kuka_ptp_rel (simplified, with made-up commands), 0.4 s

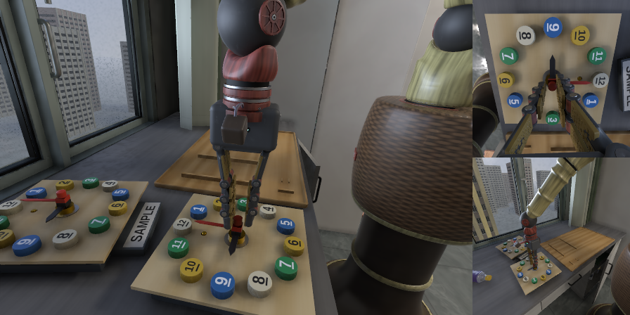R joints -54 35 31 74 0 40 130, 408 529 98, -1 0 -100, 97 25 -1, 19. Torso joints 263. Base. Camera 300 835 334, 34 -86 -39, -92 -38 5

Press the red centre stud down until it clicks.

PTP_REL {A1 0.01, A2 -0.19, A3 -0.17, A4 0.00, A5 0.01, A6 0.38, A7 -0.02}
GRIP(19.2)
